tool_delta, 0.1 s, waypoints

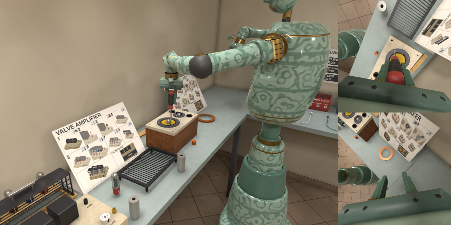R 447 342 1750, -41 89 -18, -39 1 92, 40. L 12 444 1175, -1 100 0, -97 -1 26, 29. Base. Camera 735, 0 40 92, 100 0 0

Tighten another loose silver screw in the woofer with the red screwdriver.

R500500500499500501500 L501499502499500546472 B500500500
